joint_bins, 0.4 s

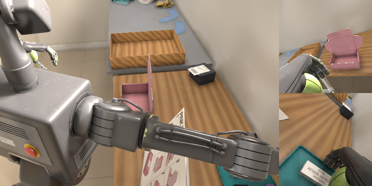R joints 58 86 -103 61 165 -42 -97, 343 -616 826, 0 1 -100, 89 45 0, 57, tips 15 11 125, 21 83 125, 4 83 125, -13 83 122, -28 86 109. L joints 79 98 -74 128 118 -44 -11, 364 267 1105, 5 -36 -93, -79 56 -25, 31, tips 15 -24 125, 21 -70 125, 4 -69 125, -13 -70 122, -27 -72 109. Torso joints 472. Base. Camera -298 -444 1639, 72 31 -62, 37 -93 -3

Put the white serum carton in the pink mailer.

57 116 198 114 127 127 122 153 128 128 128 128 128 128 128 128 128 128 128 128 128 128 128 128 128 128 128 128 128 128 81 128 128 128 128 128 128 128 128 128 128 128 128 128 128 128 128 128 128 128
